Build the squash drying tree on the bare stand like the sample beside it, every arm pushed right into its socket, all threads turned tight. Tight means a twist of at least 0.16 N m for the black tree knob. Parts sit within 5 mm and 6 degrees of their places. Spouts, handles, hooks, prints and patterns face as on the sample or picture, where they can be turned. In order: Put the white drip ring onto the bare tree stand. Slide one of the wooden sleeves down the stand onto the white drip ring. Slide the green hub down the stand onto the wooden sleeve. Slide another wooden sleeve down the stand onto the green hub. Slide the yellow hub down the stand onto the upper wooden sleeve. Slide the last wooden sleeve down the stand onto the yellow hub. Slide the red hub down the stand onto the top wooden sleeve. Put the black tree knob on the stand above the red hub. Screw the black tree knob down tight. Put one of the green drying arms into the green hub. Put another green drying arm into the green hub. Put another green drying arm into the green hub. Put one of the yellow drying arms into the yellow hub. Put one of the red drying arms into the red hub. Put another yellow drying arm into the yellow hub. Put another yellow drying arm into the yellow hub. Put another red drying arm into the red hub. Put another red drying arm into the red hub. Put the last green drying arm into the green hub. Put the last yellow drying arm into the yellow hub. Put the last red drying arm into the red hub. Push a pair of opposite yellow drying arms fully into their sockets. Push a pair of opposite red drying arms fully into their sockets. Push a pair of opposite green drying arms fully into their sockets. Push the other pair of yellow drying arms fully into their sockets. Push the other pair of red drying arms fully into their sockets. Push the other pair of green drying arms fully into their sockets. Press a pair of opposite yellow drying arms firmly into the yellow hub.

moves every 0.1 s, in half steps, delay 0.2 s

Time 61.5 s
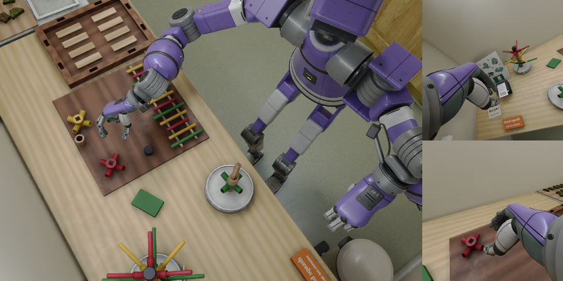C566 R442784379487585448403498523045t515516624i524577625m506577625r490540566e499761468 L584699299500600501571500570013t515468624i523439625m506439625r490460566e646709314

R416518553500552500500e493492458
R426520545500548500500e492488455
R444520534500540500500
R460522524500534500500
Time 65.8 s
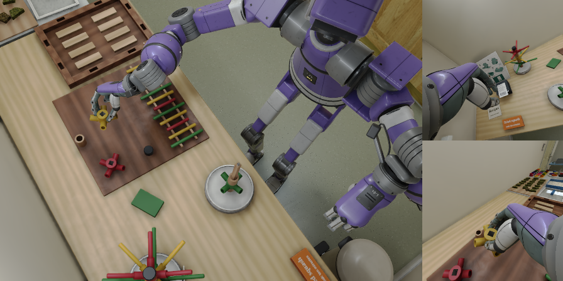C566 R440774389473581448413501549027t515525624i524567626m506567625r490542556e498760469 L584699299500600501571500570013t515468624i523439625m506439625r490460566e647709314

R603450451499454502500
R602448448499454502500e491490482
R603450446499454502500e490488472
R604448444499454502500e489488460
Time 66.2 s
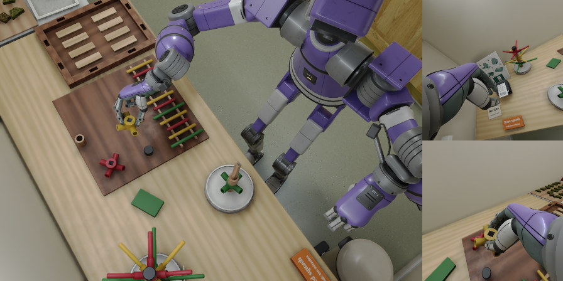C566 R463762379490580441401500517027t515525624i524567626m506567625r490543556e498759471 L584699299500600501571500570013t515468624i523439625m506439625r490460566e646709314

R601450445499456502500e490490447
R602450443499458502500e490488438
R602452443501458503500
R604452444502458501500t501524492i499487496m499488495
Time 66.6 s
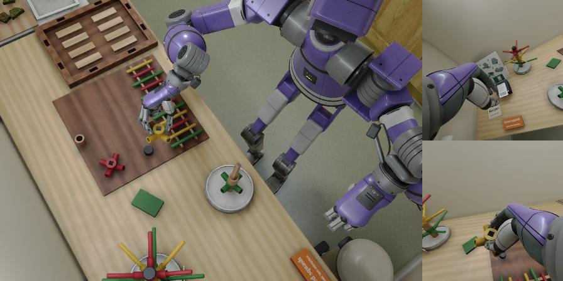C566 R485752368508580441401498485027t515525624i524567626m506567625r490543556e496757462 L583699299500600500571500570013t515468624i523439625m506439625r490460566e647709314

R603456446502460501500t501525492i498486496m499487495
R604460444504460502500t502527491m499486495
R601466447504462502500
R596472451504464500500
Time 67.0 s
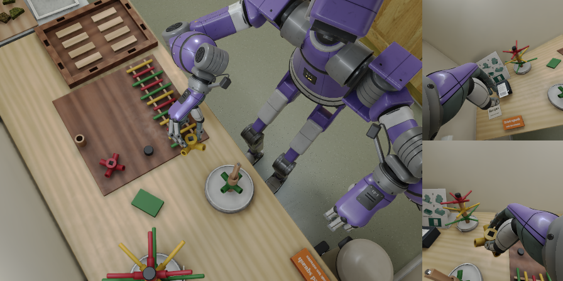C566 R508742356524581446410497456027t515525624i524566625m506567625r490543556e495753446 L583699299500600500571500570013t515468624i523439625m506439625r490460566e646709314

R584484461504470500500
R571494468504476500500e516486452
R555508477503482499500t501524492i499487496m500488495e513496471
R537518486501488498500t500519495i499490497m500491496
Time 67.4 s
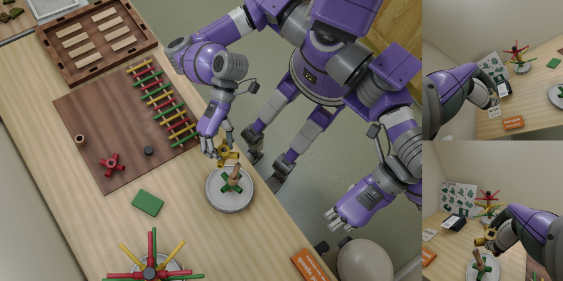C566 R528736347535583457424498435027t515525624i523566626m506567625r490543556e498749429 L584699298500600500571500570013t515468624i523439625m506439625r490460566e646709314

R520520492501492498500
R508510498
hold
hold
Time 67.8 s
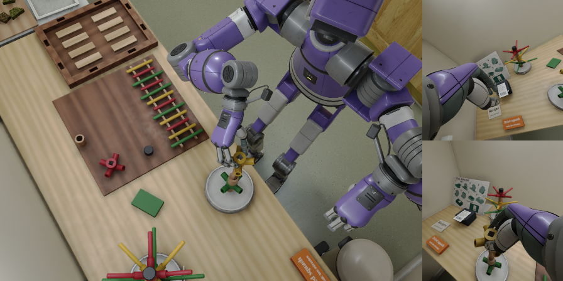C566 R537739343540584462431500427027t515524624i523566625m506567625r490543556e501749425 L584699298500600501571500570013t515468624i523439625m506439625r490460566e647709314

hold
R498502499501498503500
R498504499502494505500
R498510499500494504500
R500516500
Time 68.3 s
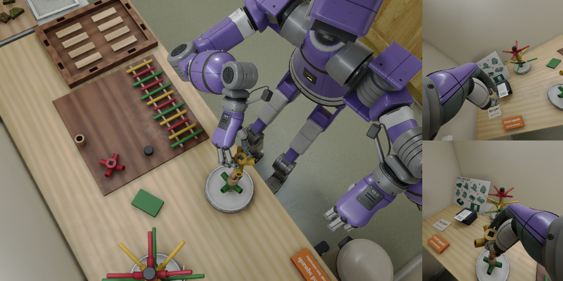C566 R537740343540584463432500427027t514524624i523566625m506567625r490543556e501749425 L583699299500600501571500570013t515468624i523439625m506439625r490460566e647709314

R500518500
R500516500
R500514500
R500514500
